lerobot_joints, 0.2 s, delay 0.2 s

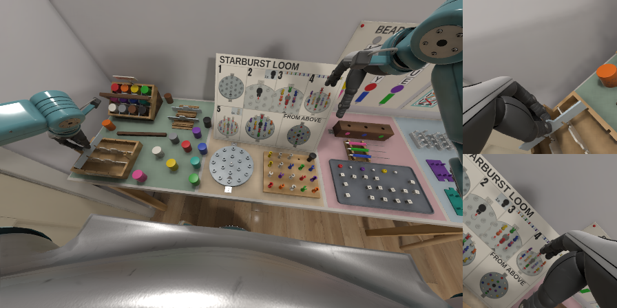R joints 65 42 -35 123 49 -108 50, 495 -222 261, 0 0 -100, 100 0 0, 96, tips 15 -12 123, 21 106 124, 4 106 125. L joints 59 85 -73 114 44 -95 125, 370 545 86, 0 6 -100, 0 -100 -6, 0, tips 15 -39 124, 21 -53 126, 4 -55 125. Torso joints 294. Base. Camera 139 7 532, 49 6 -87, 11 -99 0
{"right_j1.pos": 65.2, "right_j2.pos": 42.0, "right_j3.pos": -35.4, "right_j4.pos": 123.1, "right_j5.pos": 48.7, "right_j6.pos": -108.2, "right_j7.pos": 49.9, "right_grip.pos": 100, "right_thumb_x.pos": 15.1, "right_thumb_y.pos": -12.0, "right_thumb_z.pos": 123.1, "right_index_x.pos": 21.2, "right_index_y.pos": 105.6, "right_index_z.pos": 124.3, "right_middle_x.pos": 4.1, "right_middle_y.pos": 106.3, "right_middle_z.pos": 125.3, "left_j1.pos": 59.2, "left_j2.pos": 85.3, "left_j3.pos": -72.9, "left_j4.pos": 114.4, "left_j5.pos": 44.0, "left_j6.pos": -94.5, "left_j7.pos": 124.8, "left_grip.pos": 0, "left_thumb_x.pos": 14.6, "left_thumb_y.pos": -38.6, "left_thumb_z.pos": 124.3, "left_index_x.pos": 20.9, "left_index_y.pos": -53.0, "left_index_z.pos": 125.9, "left_middle_x.pos": 4.0, "left_middle_y.pos": -55.0, "left_middle_z.pos": 124.7, "t1.pos": 294.2, "forward.pos": 0.0, "left.pos": 0.0, "turn_left.pos": 0.0}

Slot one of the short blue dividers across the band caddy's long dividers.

{"right_j1.pos": 65.2, "right_j2.pos": 42.0, "right_j3.pos": -35.4, "right_j4.pos": 123.1, "right_j5.pos": 48.7, "right_j6.pos": -108.2, "right_j7.pos": 49.9, "right_grip.pos": 100, "right_thumb_x.pos": 15.0, "right_thumb_y.pos": -12.0, "right_thumb_z.pos": 123.1, "right_index_x.pos": 21.2, "right_index_y.pos": 105.6, "right_index_z.pos": 124.3, "right_middle_x.pos": 4.0, "right_middle_y.pos": 106.3, "right_middle_z.pos": 125.3, "left_j1.pos": 59.5, "left_j2.pos": 83.8, "left_j3.pos": -72.6, "left_j4.pos": 112.7, "left_j5.pos": 45.0, "left_j6.pos": -96.4, "left_j7.pos": 124.3, "left_grip.pos": 0, "left_thumb_x.pos": 14.8, "left_thumb_y.pos": -42.4, "left_thumb_z.pos": 123.5, "left_index_x.pos": 20.7, "left_index_y.pos": -50.6, "left_index_z.pos": 125.0, "left_middle_x.pos": 3.4, "left_middle_y.pos": -54.2, "left_middle_z.pos": 124.5, "t1.pos": 294.2, "forward.pos": 0.0, "left.pos": 0.1, "turn_left.pos": 0.0}
